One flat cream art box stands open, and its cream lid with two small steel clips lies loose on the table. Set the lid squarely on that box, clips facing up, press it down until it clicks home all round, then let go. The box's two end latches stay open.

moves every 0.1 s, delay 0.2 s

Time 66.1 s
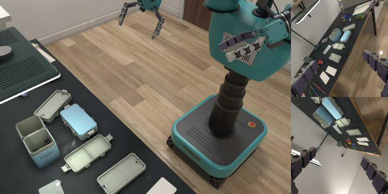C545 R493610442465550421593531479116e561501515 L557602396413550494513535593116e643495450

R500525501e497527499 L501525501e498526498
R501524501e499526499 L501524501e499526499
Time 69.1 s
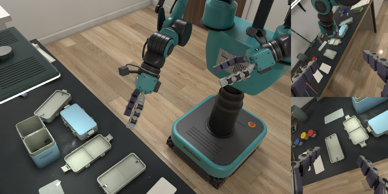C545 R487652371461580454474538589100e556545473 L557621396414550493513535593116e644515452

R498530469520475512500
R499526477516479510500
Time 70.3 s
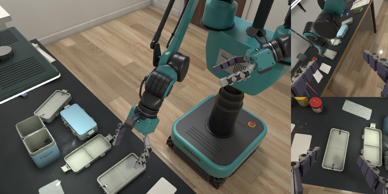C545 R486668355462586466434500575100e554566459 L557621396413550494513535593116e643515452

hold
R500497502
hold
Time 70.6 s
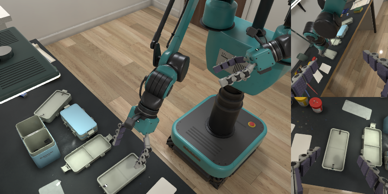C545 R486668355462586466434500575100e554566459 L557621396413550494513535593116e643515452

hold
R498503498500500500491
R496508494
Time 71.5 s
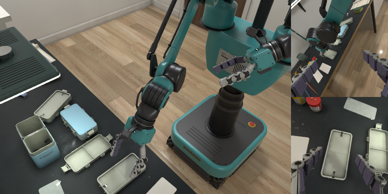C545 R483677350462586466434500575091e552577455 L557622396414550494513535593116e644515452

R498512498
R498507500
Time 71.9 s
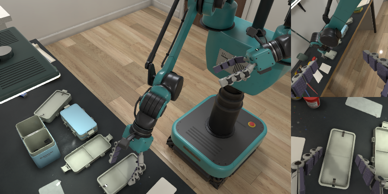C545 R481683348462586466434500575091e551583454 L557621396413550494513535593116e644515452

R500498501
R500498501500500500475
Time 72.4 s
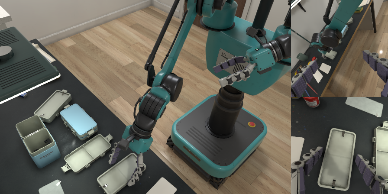C545 R481683348462586466434500575082e551584454 L557621396413550494513535593116e644515452

hold
hold
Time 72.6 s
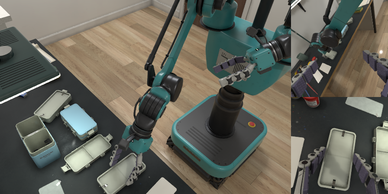C545 R481683348462586466434500575077e551584454 L557621396413550494513535593116e643515452

R500492501
R498484502
R494475505
R488470510
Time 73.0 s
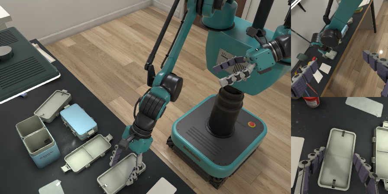C545 R481681348462586466434500575077e551583454 L557622396413550494513535593116e643515452

R476472517500499500500
R465478524
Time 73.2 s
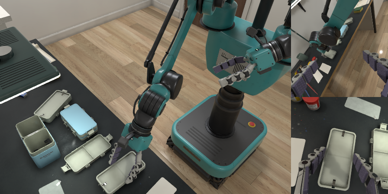C545 R480678349462586466434500575077e550579455 L557621396413550494513535593116e643515452

R455487530500498500500
R450494533499498500500
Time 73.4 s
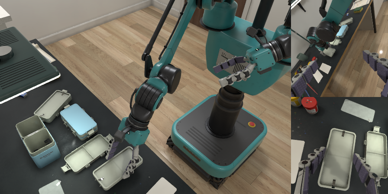C545 R474672353462586466433500575077e548576457 L557621396413550494513535593116e643515452

R452498532499498500500
R456501529500498501500
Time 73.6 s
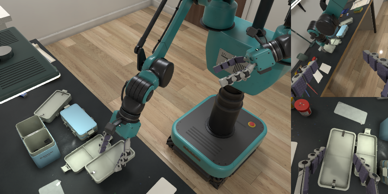C545 R468671357462586466433500574077e544575460 L557621396413550494513535593116e643515452

R465505524
R474509518
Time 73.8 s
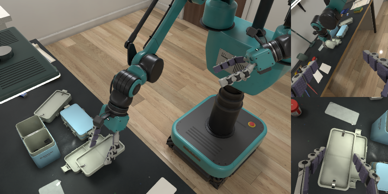C545 R459671362463586465432501573077e540576463 L557621396413550494513535593116e644515452

R484510512
R491508508
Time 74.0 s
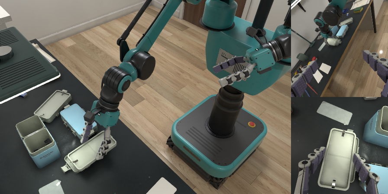C545 R453673366463586465431500572077e538578464 L557621396413550494513535593116e644515452

R497504504
hold
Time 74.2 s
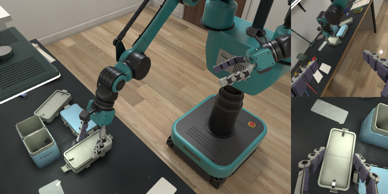C545 R450675368463586465431500572077e536579465 L557621396414550494513535593116e644515452

hold
hold
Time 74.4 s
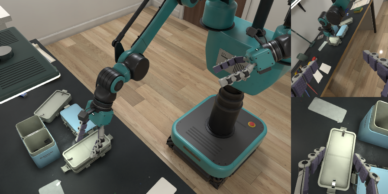C545 R450676368462586465431500573077e536580465 L557621396414550494513535593116e644515452

R500498501
hold
R499500500
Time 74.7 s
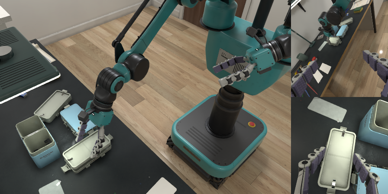C545 R450676368462586465431499573077e536580465 L557621396413550494513535593116e644515452

R499504499499500502500
R499506499499500503500
R499506500
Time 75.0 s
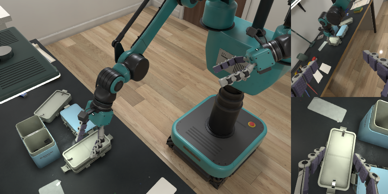C545 R450676368462586465431499573077e536581464 L557621396413550494513535593116e644515452

R500503500
R501501500
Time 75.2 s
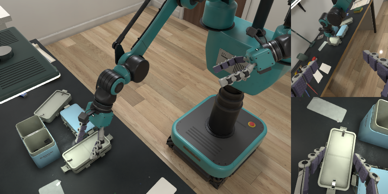C545 R449678368461585464431499573077e536581464 L557622396414550494513535593116e644515452

R502500500499500499500
R502499500498500499500
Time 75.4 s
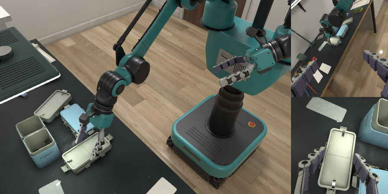C545 R449679368460585464431498573077e536582464 L557621396414550494513535593116e644515452

R502499501498500499500
R503499502499500499500
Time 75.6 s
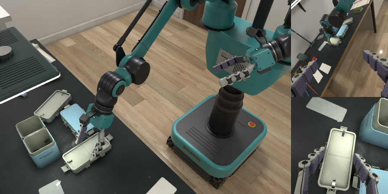C545 R450679368461585464431499573077e536582464 L557621396414550494513535593116e644515452

R503500503
R502501503501500499500
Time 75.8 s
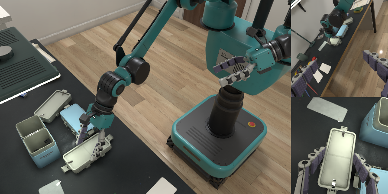C545 R450679368461584463431500573077e536581464 L557621396413550494513535593116e644515452

R501502502502500498500
R500503501
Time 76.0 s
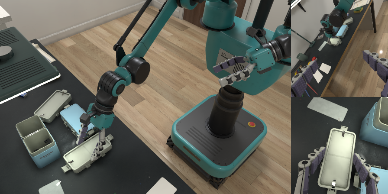C545 R450679368462585463431501573077e536581464 L557621396413550494513535593116e643515452

R500504501
R500505501
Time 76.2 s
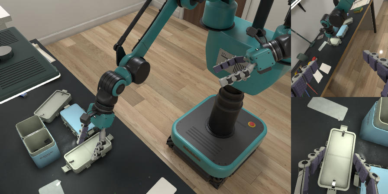C545 R450679368462585464431500573077e536582464 L557621396413550494513535593116e643515452

R500506501
hold
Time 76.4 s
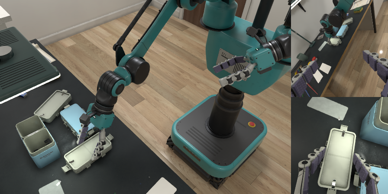C545 R450679368462586464431500573077e536582464 L557621396413550494513535593116e643515452

R500507500
hold
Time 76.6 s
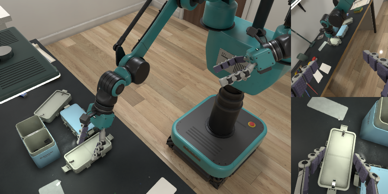C545 R450679368462585464431500572077e536582464 L557621396413550494513535593116e643515452

hold
R500502501
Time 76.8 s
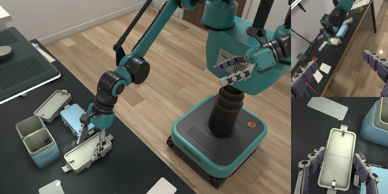C545 R450679368462585464431500572077e536582464 L557621396413550494513535593116e643515452

R500499501500500499510
R500498501500500499508
hold
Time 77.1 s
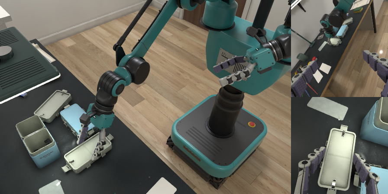C545 R450679368463586464431500572077e536582464 L557621396413550494513535593116e643515452

hold
R501496501
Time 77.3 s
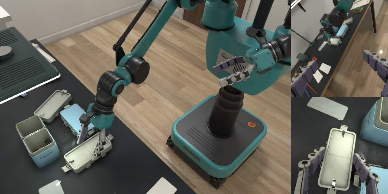C545 R450679368463586464431500572086e536582464 L557622396414550494513535593116e643515452

R501490501
R501483501
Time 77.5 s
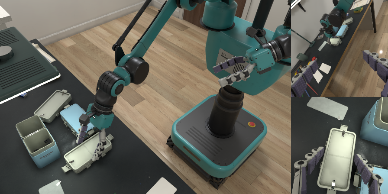C545 R450679368463586464431501572085e536582464 L557621396414550494513535593116e644515452

R503474504
R508467508
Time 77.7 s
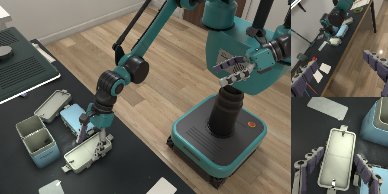C545 R450678368463586464431501572085e536580464 L557621396414550494513535593116e644515452

R517465517
R526468525
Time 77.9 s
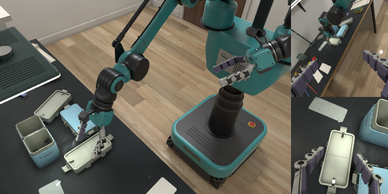C545 R451674369463586464431501572085e537575466 L557621396413550494513535593116e644515452

R531474530
R531480529
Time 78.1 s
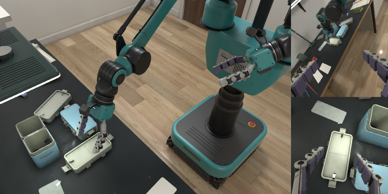C545 R454668372463586464431501573085e539567468 L557621396413550494513535593116e644515452

R526485525
R520489519
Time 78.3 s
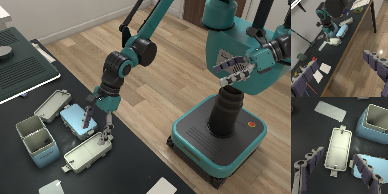C545 R459663377463586464431501572085e542558471 L557621396413550494513535593116e643515452

R512493512
hold
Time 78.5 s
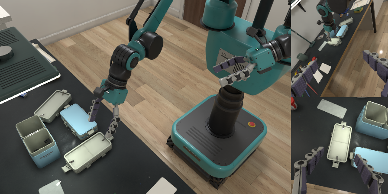C545 R464661381463586464431501572085e545554473 L557621396413550494513535593116e643515452

hold
hold
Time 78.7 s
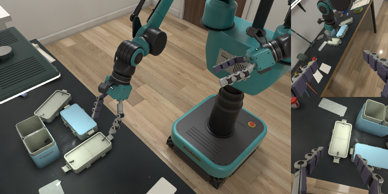C545 R466660383463586464431501572085e545552474 L557621396413550494513535593116e643515452

R495501496
R490504491
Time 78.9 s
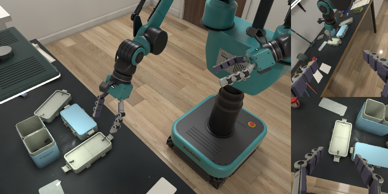C545 R466660383463586464431501572085e545552474 L557621396414550494513535593116e643515452

R483508484
R477510479
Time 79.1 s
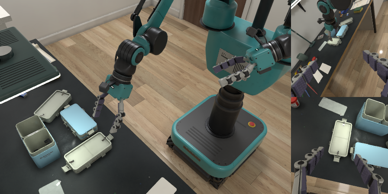C545 R465661382463586464431501572085e545554473 L557621396413550494513535593116e643515452

R472514474
R469519472
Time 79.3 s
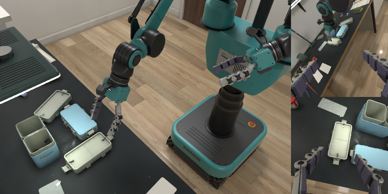C545 R462662379463586464431501573085e542559471 L557621396414550494513535593116e643515452

R474525476
R481529483500500501500
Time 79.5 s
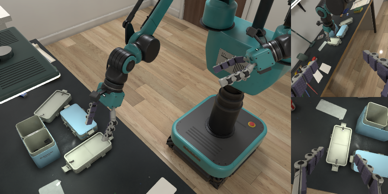C545 R457665374464586465431501573085e540567468 L557621396414550494513535593116e644515452

R490528491
R496524496
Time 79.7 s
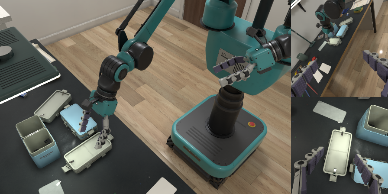C545 R452670370464586465431501573085e537575466 L557622396414550494513535593116e644515452

R500517499
R501510501
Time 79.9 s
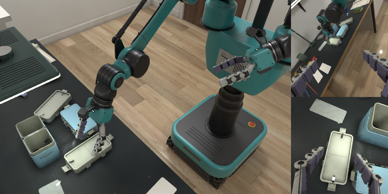C545 R450675368463586465431500573085e536580464 L557621396414550494513535593116e644515452

R501504501
hold
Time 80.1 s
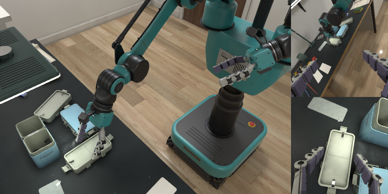C545 R450678368463586465431500573085e536582464 L557621396414550494513535593116e644515452

hold
R500498501500501500481
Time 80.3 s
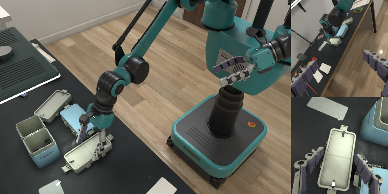C545 R450679368463586465431500573085e536582464 L557621396414550494513535593116e644515452

hold
hold
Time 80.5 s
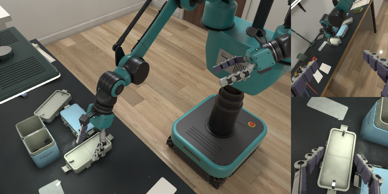C545 R450679368463586465431500573085e536582464 L557621396413550494513535593116e644515452

hold
hold
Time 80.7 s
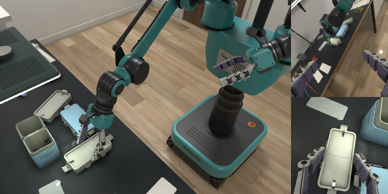C545 R450679368463586465432500573077e536582464 L557621396413550494513535593116e644515452

hold
R501495501
R501493501
R500490501
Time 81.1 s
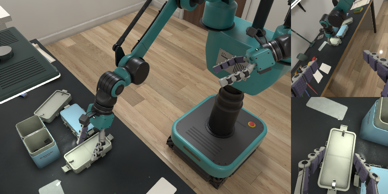C545 R450679368463586465432500573077e536582464 L557621396414550494513535593116e644515452

R500490501
R500492501
